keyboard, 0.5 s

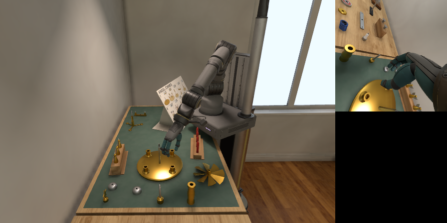R 10 451 638, -7 100 4, -72 -2 -69, 38, tips 12 14 104, 20 65 105, 5 64 105. Base. Camera 1414, -1 40 92, 100 1 0

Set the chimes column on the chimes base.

> d51 f16 s76 k1 q10 l3
